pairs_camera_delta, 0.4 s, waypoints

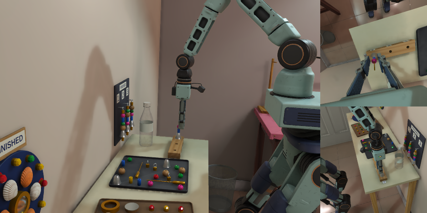R 98 76 1396, -4 97 24, -15 23 -96, 29. Base. Camera 499, 4 -97 -24

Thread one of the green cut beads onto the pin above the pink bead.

position x=+15 y=+12 z=-57 rotation rx=-0.3 ry=+2.3 rz=+0.5 | base forward=+0 left=+0 turn_left=+0.0
